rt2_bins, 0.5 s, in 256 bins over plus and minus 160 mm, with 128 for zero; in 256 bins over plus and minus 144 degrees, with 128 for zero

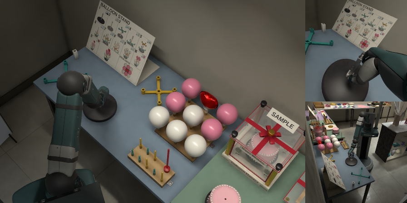R 577 -240 83, 27 20 -94, 62 -78 1, 24, tips 15 20 124, 15 74 126, 7 44 69. Base. Camera -534 -112 1597, 54 -20 -82, -34 -94 1

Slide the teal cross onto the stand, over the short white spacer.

0 128 128 192 128 128 128 194 128 128 128 128 128 128 128 128 130 128 128 128
